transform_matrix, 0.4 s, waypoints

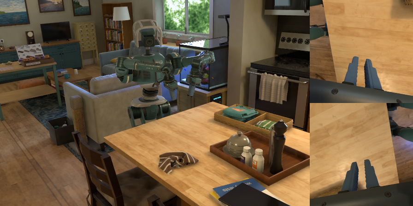R 505 -45 193, -8 21 -97, -100 -4 7, 15. L 502 94 194, -6 -20 -98, 100 3 -7, 15. Base. Camera 2211 -947 843, -86 39 -33, 43 90 -5
right matrix: 0.025 -0.997 -0.078 0.505 -0.977 -0.041 0.210 -0.045 -0.212 0.071 -0.975 0.193; gripper: 0.015
left matrix: -0.041 0.997 -0.059 0.502 0.980 0.029 -0.196 0.094 -0.193 -0.066 -0.979 0.194; gripper: 0.015
base: 0.000 0.000 0.000

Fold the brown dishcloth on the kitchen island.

right matrix: 0.025 -0.997 -0.079 0.505 -0.977 -0.041 0.210 -0.045 -0.213 0.072 -0.974 0.193
left matrix: -0.041 0.997 -0.060 0.502 0.980 0.029 -0.195 0.093 -0.193 -0.067 -0.979 0.194
base: 0.025 -0.062 0.060
